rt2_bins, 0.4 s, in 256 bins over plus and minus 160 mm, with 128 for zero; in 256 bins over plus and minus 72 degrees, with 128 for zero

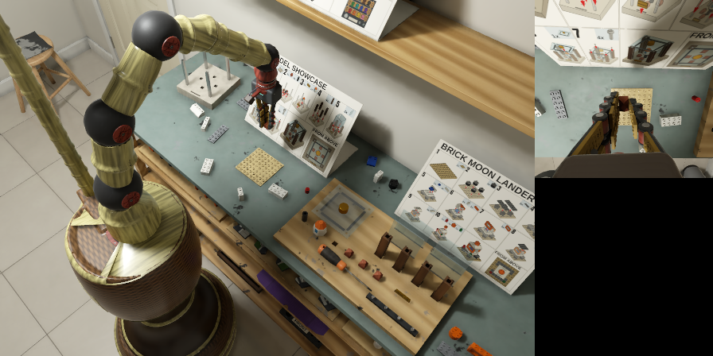R 586 62 163, 0 -2 -100, 22 -98 1, 16. Base. Camera -52 -788 1298, 35 47 -81, 79 -61 -1

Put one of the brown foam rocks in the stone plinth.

0 137 218 125 128 128 130 228 128 128 128
